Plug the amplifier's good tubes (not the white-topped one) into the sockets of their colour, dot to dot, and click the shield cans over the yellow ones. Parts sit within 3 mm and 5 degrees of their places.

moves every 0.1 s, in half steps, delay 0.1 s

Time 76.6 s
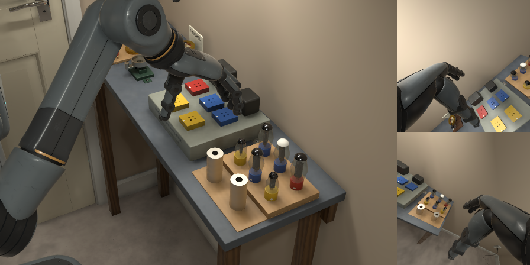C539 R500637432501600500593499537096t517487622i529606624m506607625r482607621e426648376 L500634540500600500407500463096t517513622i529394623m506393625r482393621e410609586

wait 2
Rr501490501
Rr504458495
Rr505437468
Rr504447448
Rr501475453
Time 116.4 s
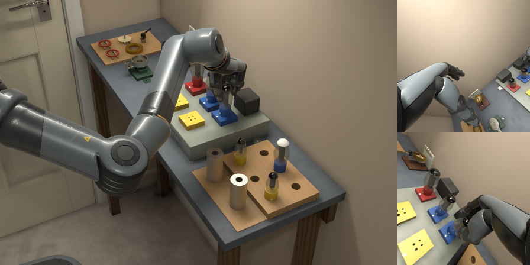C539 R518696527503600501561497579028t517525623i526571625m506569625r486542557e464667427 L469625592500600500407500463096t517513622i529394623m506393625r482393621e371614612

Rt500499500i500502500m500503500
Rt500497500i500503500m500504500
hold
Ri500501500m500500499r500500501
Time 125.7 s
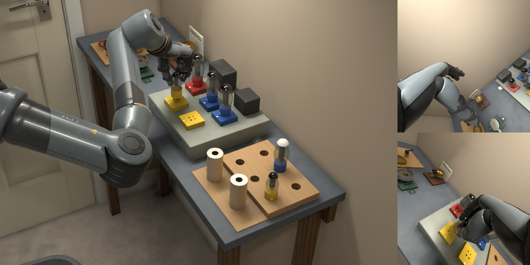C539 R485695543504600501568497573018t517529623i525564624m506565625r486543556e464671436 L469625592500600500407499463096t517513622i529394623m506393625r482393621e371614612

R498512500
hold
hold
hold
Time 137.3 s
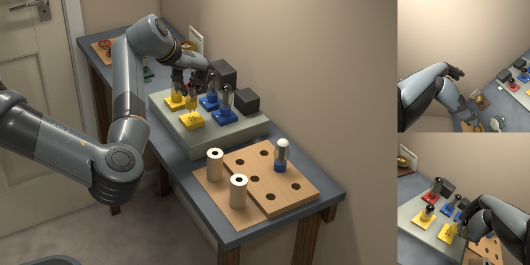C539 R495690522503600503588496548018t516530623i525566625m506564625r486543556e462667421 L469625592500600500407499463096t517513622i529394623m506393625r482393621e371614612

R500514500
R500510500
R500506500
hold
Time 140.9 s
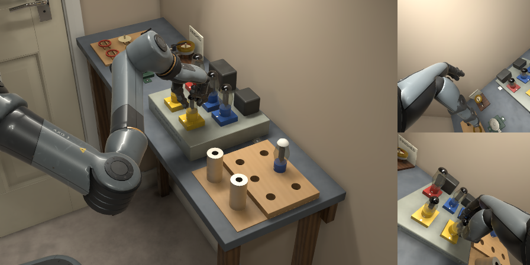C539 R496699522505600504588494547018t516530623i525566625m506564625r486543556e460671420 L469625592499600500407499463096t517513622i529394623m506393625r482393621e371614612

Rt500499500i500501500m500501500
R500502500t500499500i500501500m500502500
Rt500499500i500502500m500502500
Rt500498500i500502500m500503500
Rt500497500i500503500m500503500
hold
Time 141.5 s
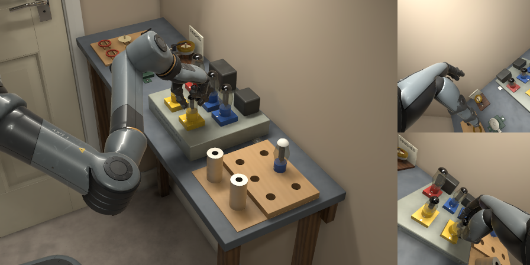C539 R496699522505600504588494547025t516527623i526570625m506568625r486543556e460671420 L469625592500600500407499463096t517513622i529394623m506393625r482393621e371614612

R500500500i500500499r500499503
Rt501499500i500498500r500499505
Rr500499505
Ri500499500r500499505
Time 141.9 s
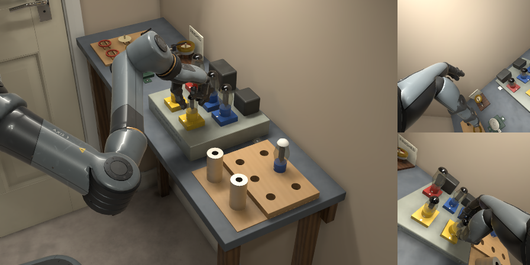C539 R496699522505600504588494547028t516525623i526570625m506569625r487542560e460671420 L469625592500600500407499463096t517513622i529394623m506393625r482393621e371614612

Rr500499505
Rr500499504
Rr500499503
R498496500t500497500i500502500m500502500
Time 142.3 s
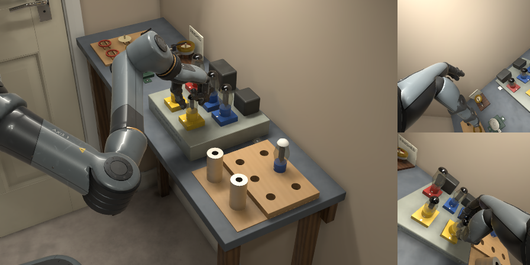C539 R496699522505600504588494547027t516525623i526569625m506569625r487541565e460671420 L469625592500600500407499463096t517513622i529394623m506393625r482393621e371614612

R498474500e508482500
R502452494i500502500m500502500
R514458466t500493500i501507500m500507500
R529480438498500502500t500492500i501508500m500508500
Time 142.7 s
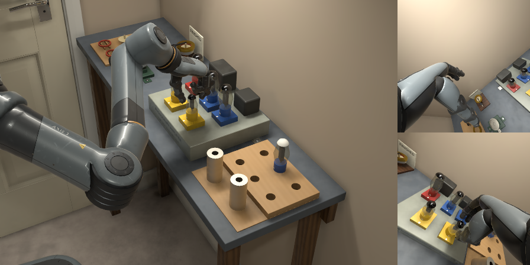C539 R496693521505600504588494547032t516522624i526571625m506571625r487540566e461668420 L469625592500600500407499463096t517513622i529394623m506393625r482393621e371614612

R537500416
R543512408498500502500
R543518406498500504500
R543518408
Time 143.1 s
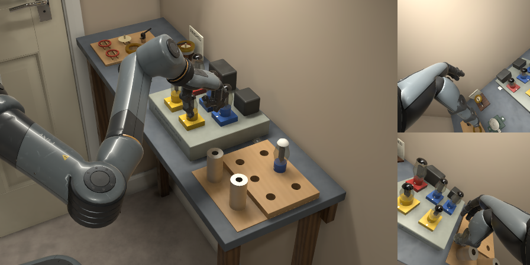C539 R504693503504600503588496547047t516515624i526579625m506579625r487540566e456665406 L469625592500600500407499463096t517513622i529394623m506393625r482393621e371614612

R541518408498502502500e461466436
R541518408498502502500e460458440
R543518408e462460450
R543518408498502502500
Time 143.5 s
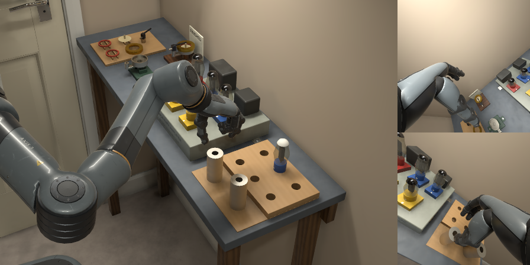C539 R512697483502600502588498547048t516515624i526579625m506579625r487540566e447658392 L469625592500600500407499463096t517513622i529394623m506393625r482393621e371614612

R541516412
R535514422498500502500
R526512442
R518508460
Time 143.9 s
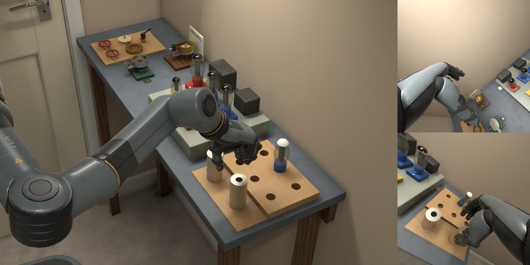C539 R520700465500600500589500546048t516515624i526579625m506579625r487540566e440651385 L469625592500600500407499463096t517513622i529394623m506393625r482393621e371614612

R510506476
R506502488
R504500494
hold
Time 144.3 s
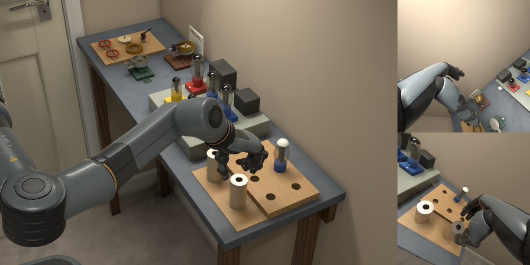C539 R522701460500600500589499546048t516515624i526579625m506579625r487540566e438648383 L469625592500600500407499463096t517513622i529394623m506393625r482393621e371614612

hold
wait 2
R500516500
R502532498
R502540498
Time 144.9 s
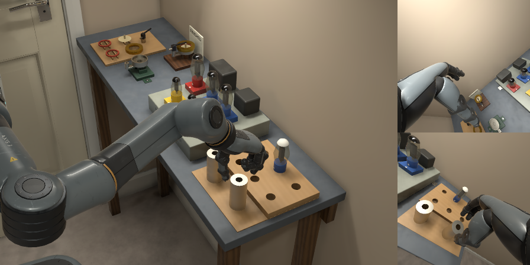C539 R522702460501600500589500546048t516515624i526579625m506579625r487540566e438649383 L469625592500600500407499463096t517513622i529394623m506393625r482393621e371614612

R502540500500500502500t500502500i500498500m500498500
R500534500t501505500m500497499
R500526500t500502500m500498500
R500516500
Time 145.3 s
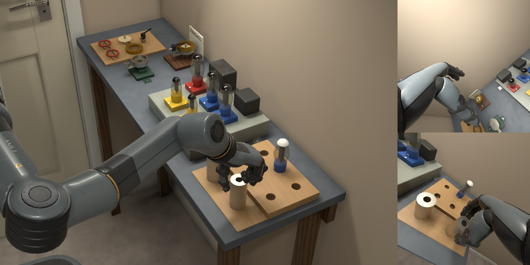C539 R523710460499600500589501546045t517516624i526578625m506578625r487540566e438654384 L469625592500600500407499463096t517513622i529394623m506393625r482393621e371614612

Rt500499500
hold
Rt500502500i500497500m500497500
Rt500505500i500495500m500494500
hold
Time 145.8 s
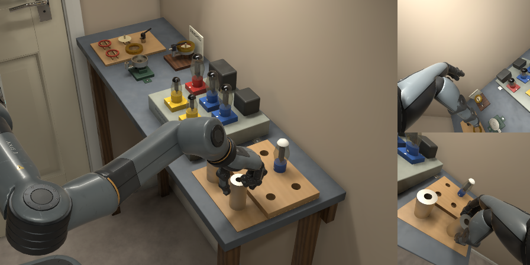C539 R523712460500600500589500546043t517517624i526577625m506576625r487540566e438655384 L469625592500600500407499463096t517513622i529394623m506393625r482393621e371614612

Rt500504500i500495500m500494500
Rt500504500i500495500m500494500
Rt500501500i500499500m500499500
Rt501511498i500496499m500496498r500500499
